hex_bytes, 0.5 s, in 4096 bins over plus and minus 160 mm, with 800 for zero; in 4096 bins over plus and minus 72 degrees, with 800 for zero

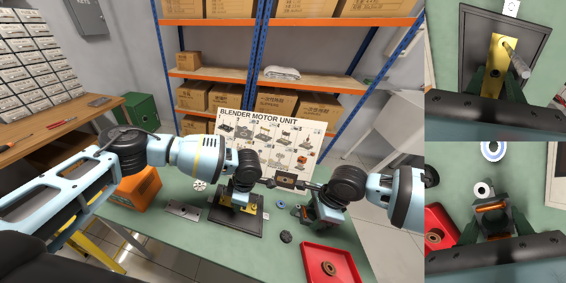R 352 527 214, 0 100 0, 29 0 96, 58. L 95 506 254, -1 100 0, -30 0 -95, 40. Base. Head 12 40. Camera 1345, 0 64 77, 100 0 0

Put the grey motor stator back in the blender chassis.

82B80165880080080090E80480879480080080079D800800800800800
